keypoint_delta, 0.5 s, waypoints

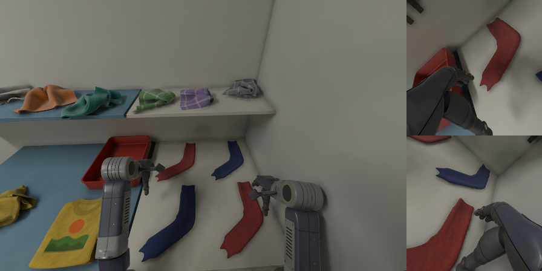R 217 556 319, 0 100 0, -5 0 100, 96, tips 15 -12 123, 21 106 124, 4 106 125, -13 107 122, -28 104 102. L -226 545 393, 0 100 0, 5 0 -100, 96, tips 15 12 123, 21 -106 124, 4 -106 125, -13 -107 122, -28 -104 102. Base. Head -3 38. Camera 1372, 0 62 78, 100 0 0

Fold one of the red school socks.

R500488500499500500499500500 L500500500500500500500499500 E500500
